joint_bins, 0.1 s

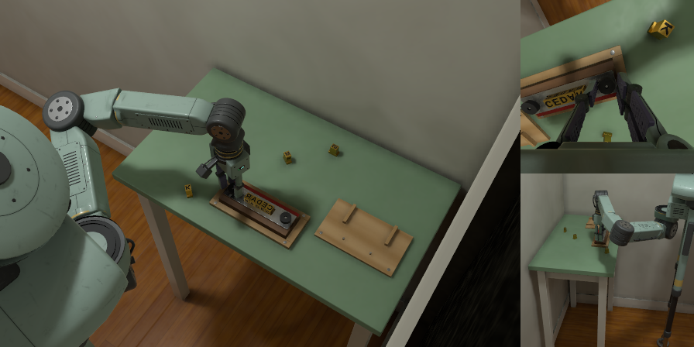R joints -66 100 73 126 72 98 125, 593 8 52, 0 0 -100, 14 99 0, 32. Torso joints 607. Base. Camera 104 -564 1195, 40 39 -83, 68 -73 -2

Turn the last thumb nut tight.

126 135 131 128 125 121 87 67 128 128 128 128
